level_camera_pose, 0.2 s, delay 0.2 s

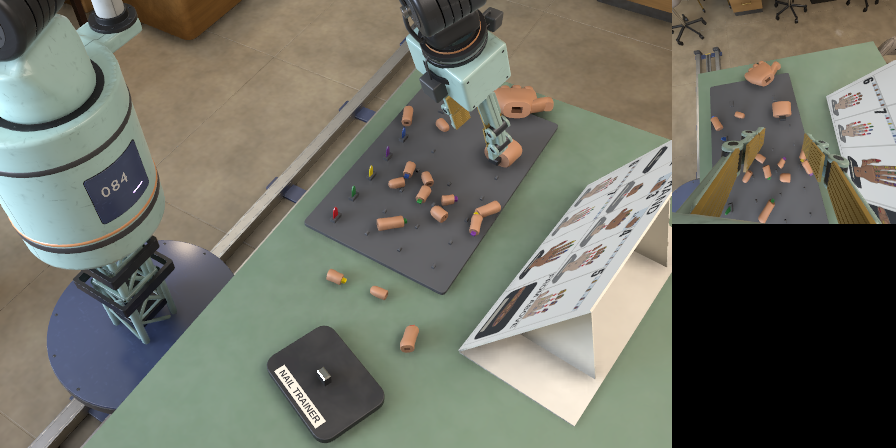R 194 813 847, 26 93 25, 59 5 -81, 75. Base. Camera 968, -4 78 63, 100 5 0
R549703462526593525559505419075 B500500500

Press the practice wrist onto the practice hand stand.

R558714472529590532574501433075
